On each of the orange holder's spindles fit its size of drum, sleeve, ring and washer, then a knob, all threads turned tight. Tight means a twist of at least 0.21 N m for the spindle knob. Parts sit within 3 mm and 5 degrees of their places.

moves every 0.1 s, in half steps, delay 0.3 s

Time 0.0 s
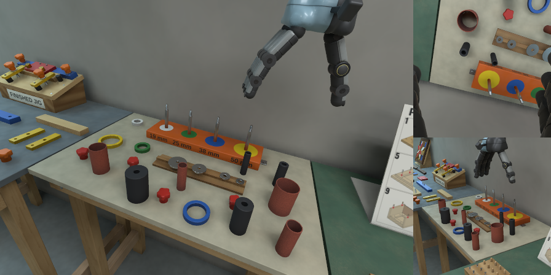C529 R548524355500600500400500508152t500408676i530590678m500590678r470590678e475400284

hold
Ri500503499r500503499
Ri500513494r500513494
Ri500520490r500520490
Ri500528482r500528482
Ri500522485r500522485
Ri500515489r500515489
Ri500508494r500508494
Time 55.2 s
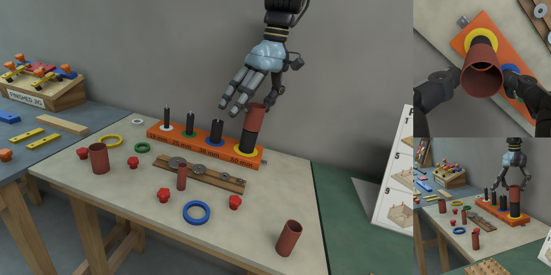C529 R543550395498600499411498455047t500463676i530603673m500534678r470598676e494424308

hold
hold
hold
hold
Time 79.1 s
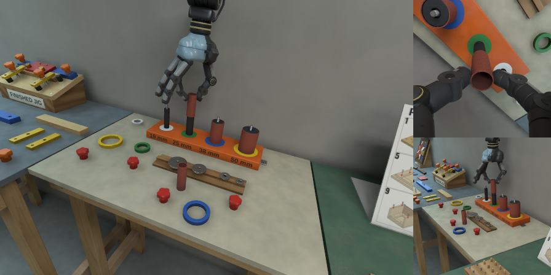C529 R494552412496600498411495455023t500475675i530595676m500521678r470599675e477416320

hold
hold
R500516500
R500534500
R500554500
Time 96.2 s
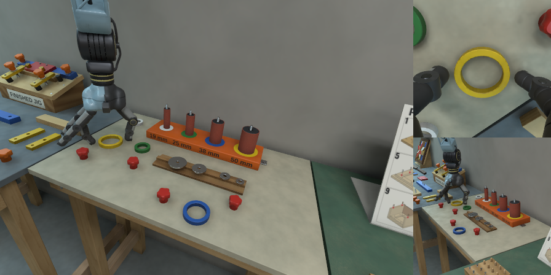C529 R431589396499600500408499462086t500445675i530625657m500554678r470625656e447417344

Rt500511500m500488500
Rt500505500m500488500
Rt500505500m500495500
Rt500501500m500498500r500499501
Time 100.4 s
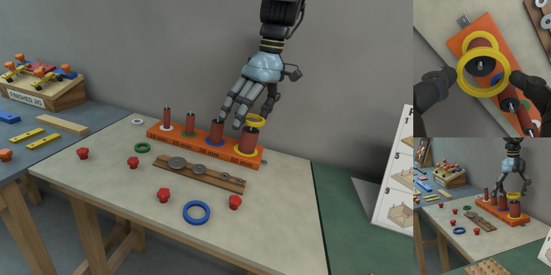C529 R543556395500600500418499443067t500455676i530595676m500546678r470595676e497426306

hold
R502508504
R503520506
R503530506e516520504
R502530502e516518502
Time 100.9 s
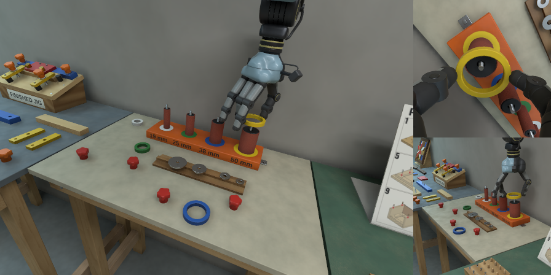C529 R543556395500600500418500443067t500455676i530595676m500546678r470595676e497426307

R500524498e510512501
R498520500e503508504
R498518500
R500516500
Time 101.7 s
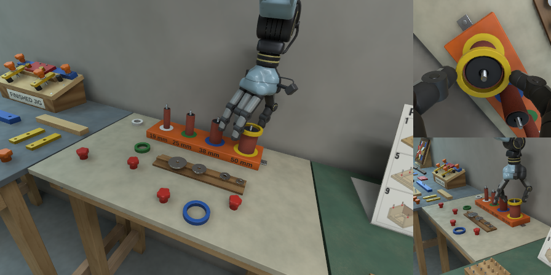C529 R543564396500600500418500443067t500455676i530595676m500546678r470595676e500431309

hold
R500516500
R500534500
R500552500
R500558500
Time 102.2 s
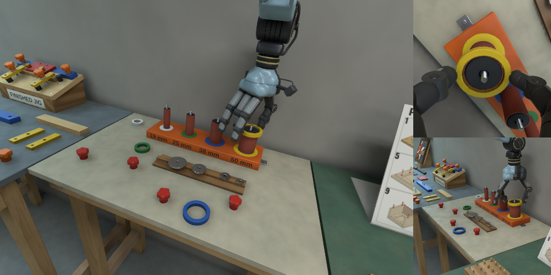C529 R543565396500600500418500443067t500455676i530595676m500546678r470595676e500432309

R500556500
R500546500
R500532500
R500520500t500506499m500490498
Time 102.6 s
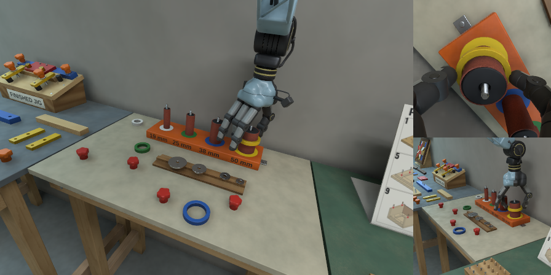C529 R543574396500600500418500443067t500455676i530595676m500546678r470595676e502436311

Rt500502500m500496500
Rt500499500m500501500
hold
Rt500499500m500501500
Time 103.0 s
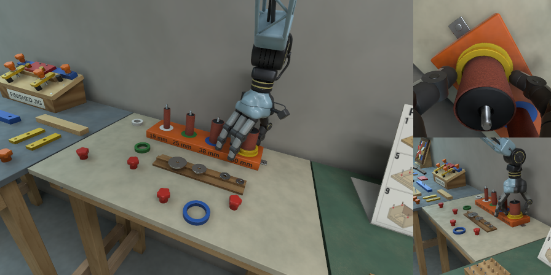C529 R543581396500600500418500443067t500455676i530595676m500546678r470595676e504440313

Rt500499500m500501500
Rt500497500m500503500
Rt500491500i500510495m500507500r500510495
Rt500485500i500529482m500501500r500529481
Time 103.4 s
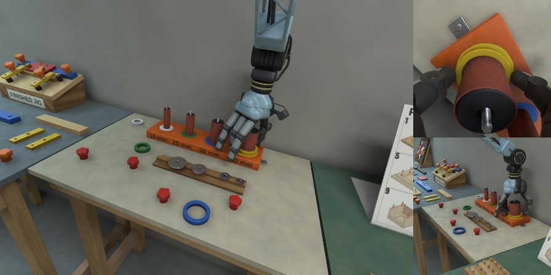C529 R543582396500600500418500443070t500454676i530595676m500547678r470595676e504440313

Rt500491501i500523486m500495500r500524485
Rt500498500i500506496m500488499r500507495
Rt500503500i500493505r500492505
Rm500488499r500492506
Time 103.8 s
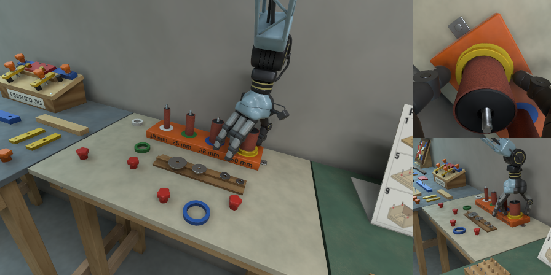C529 R543582396500600500418500443083t500445676i530612667m500551678r470611667e504440313

Rt500502499i500511491m500509500r500510493
Rm500511501r500512491
Rm500513500r500512490
Rm500506500
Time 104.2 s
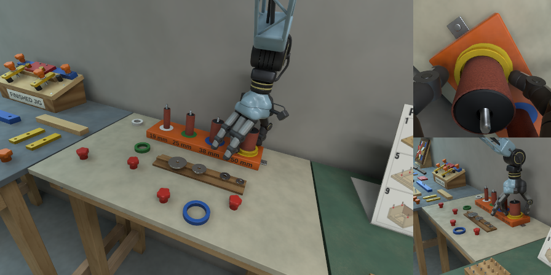C529 R543582396500600500418500443076t500445676i530611668m500544678r470611668e504440313

hold
Rm500499500
Rm500498500
Rm500497500
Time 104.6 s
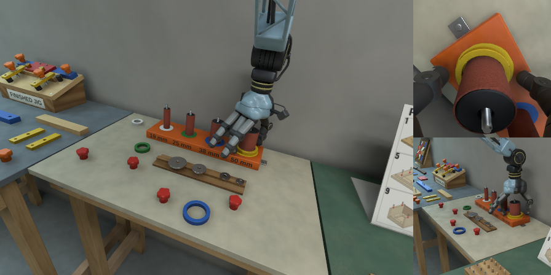C529 R543582396500600500418500443087t500445675i530624657m500556678r470624657e504440313

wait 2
Rm500498500
R500490500
R498472500m500498500
R498442500m500499500
R498416498m500501500
R500402498t500504501m500497500
R500406500t500503501i500500501r500499501
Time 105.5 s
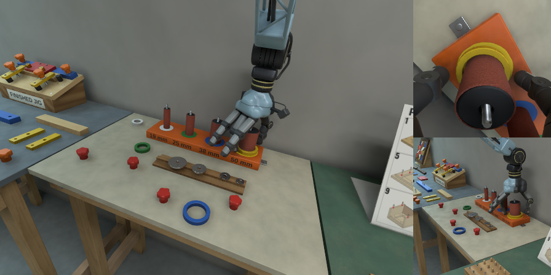C529 R543580396500600500418500443084t500445675i530624657m500552678r470625657e504439313

R493428489t500506500i500496504m500491499r500496504
R480456467500498502500t500502500i500501500m500498500r500500501
R463482439500496502500t500503500i500500499m500497500
R451500418500496500500t500501500m500502500
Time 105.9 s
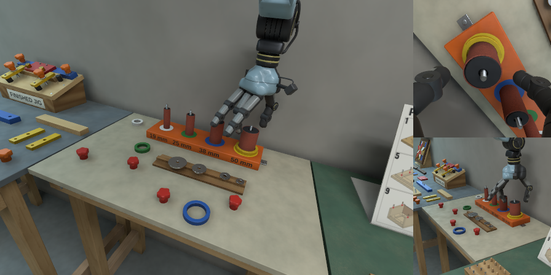C529 R543564396501600500418501443081t500447676i530624657m500551678r470625657e499430308

R445512407500494500500t500497500i500502498m500504500r500501499
R443520403t500495500i500503497m500506500
R443524403500494502500t500499500i500503497m500500501
R443526405t500501500i500505496m500498500
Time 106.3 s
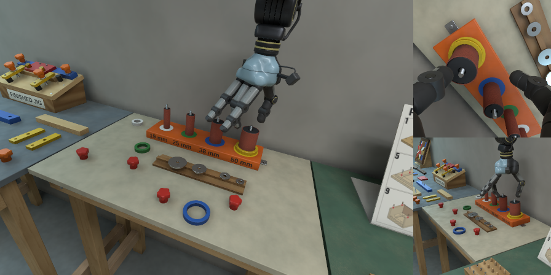C529 R537557385501600500419501441073t500450676i530621660m500547678r470623658e494420300

R445528407498494502500
R445532407t500502500i500505496
R445536407498494502500i500503497
R445538407500494500500
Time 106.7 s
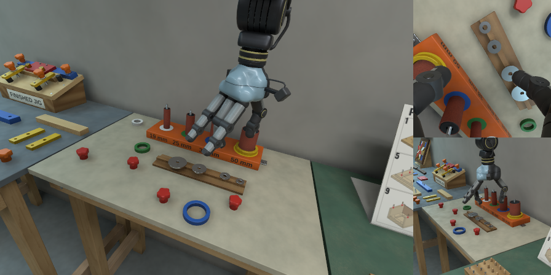C529 R525561366501600501421501438078t500448676i530620661m500549678r470623659e488411290

R448544413500494500500
R453550420
R461552435498496502500
R475546459
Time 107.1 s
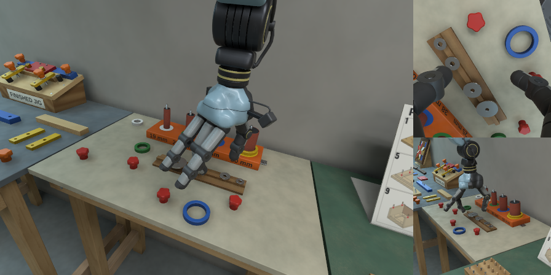C529 R514568347501600501424501435075t500449676i530624657m500548678r470623658e484406283

R486532480
R497516494
hold
R500498500
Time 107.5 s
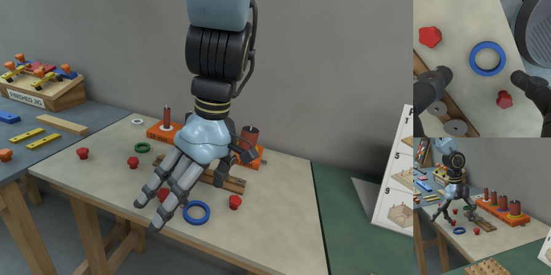C529 R506578333500600501426501433075t500449676i530625657m500548678r470623658e484406284

hold
R500502500
R498518500
R496534502
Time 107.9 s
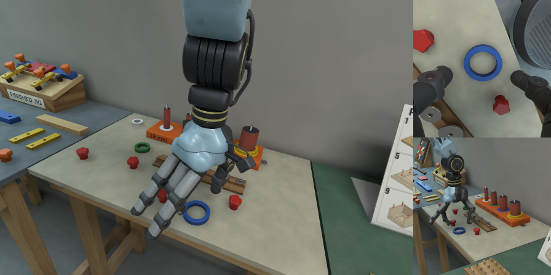C529 R506580333500600500426500433075t500449676i530625657m500548678r470623658e485407285

R496524502
R498504500
R500504498
R500524500
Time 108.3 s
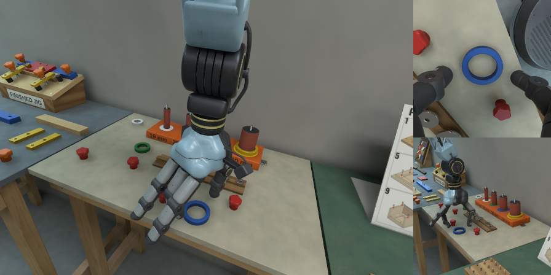C529 R505584333500600500426500433075t500449676i530625657m500548678r470623658e486409287

R502534502
R500526500500498500500
R498512498
R500504500
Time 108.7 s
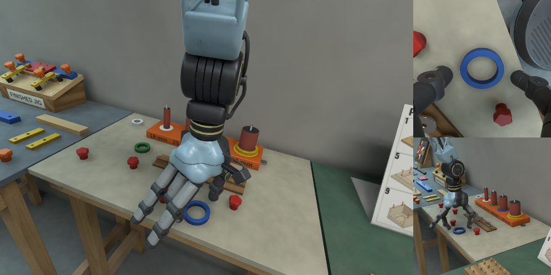C529 R505587333500600500426500433075t500449676i530625656m500548678r470623658e488410289

Rt500503500m500497501
Rt500507500m500494501
Rt500510500m500490501
Rt500512500m500488500
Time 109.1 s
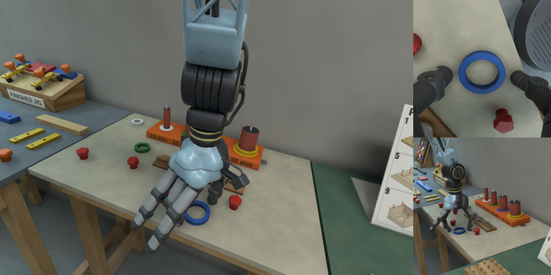C529 R505589333500600500426500432075t500450676i530625656m500548677r470623658e489412292

Rt500506500m500488500
Rt500505500m500495500
Rt500501500m500499500
Rt500504499i500497502m500494499r500500499
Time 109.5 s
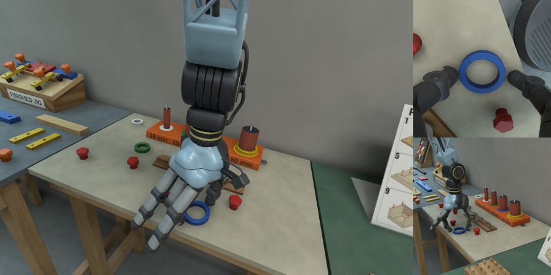C529 R505589333500600500426500432060t500458676i530625656m500542678r470623658e490412291

Rt500507498i500493506m500490498r500496503
Rt500509498i500493506m500487498r500492506
Rt500508499i500492506r500492506
Ri500492506r500495504
Ri500492506r500498501
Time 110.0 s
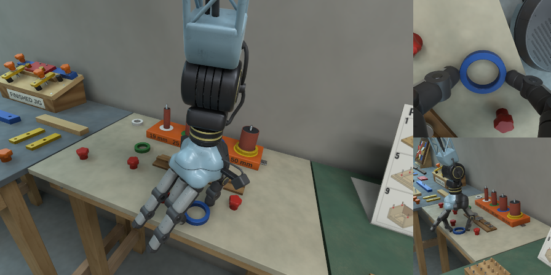C529 R505589333500600500426500432058t500459676i530623658m500540678r470622660e489412292

Ri500492505
Ri500492505r500500499
Ri500492505r500502499
R500502500i500492505
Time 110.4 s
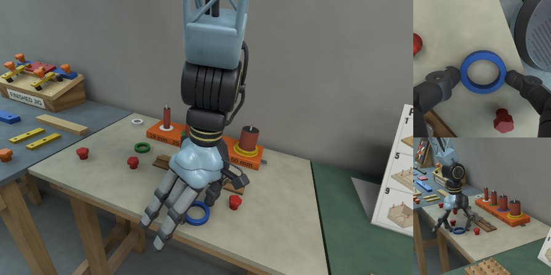C529 R505589333500600500426500432056t500460676i530613666m500540677r470608670e489412292

R500500500i500492504
R500490500i500493504
R502478504t500508499i500494503m500487498
R503462523
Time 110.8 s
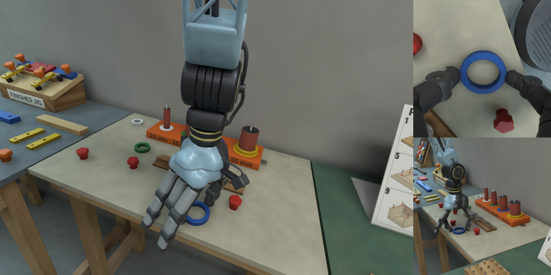C529 R505589333500600500426500432056t500460676i530604672m500540677r470605672e489412292

R507452543
R510444570
R514440586
R516440599
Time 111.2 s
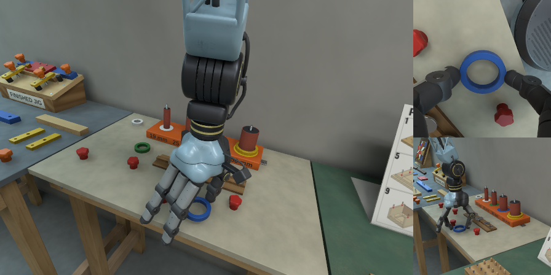C529 R505585334500600500426500432056t500460676i530596676m500539678r470607671e488410289

R516442601
R516446603
R518448603
R518450605
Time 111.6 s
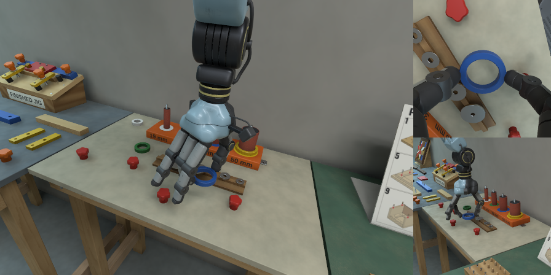C529 R508573350500600500426500432056t500460676i530595676m500539678r470607671e485408289

R517452607
R517456609
R517460609502498500500
R520470605
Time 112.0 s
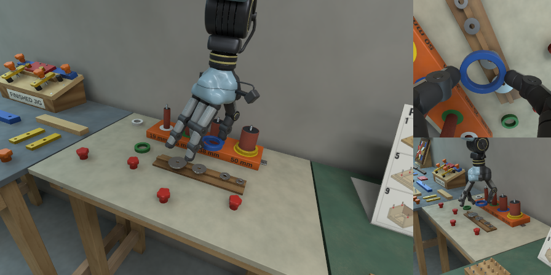C529 R511563371500600500426500433056t500460676i530595676m500539678r470607671e485410295

R519480597
R511500576
R506514549
R504514521
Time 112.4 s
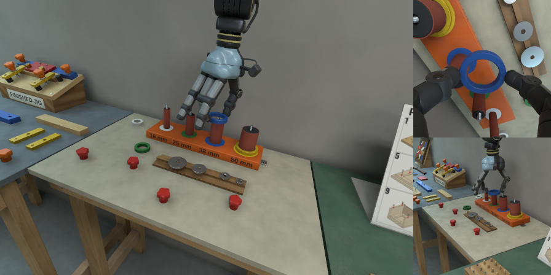C529 R515554393500600500427500432056t500460676i530595676m500539678r470607671e487415304

hold
hold
hold
hold
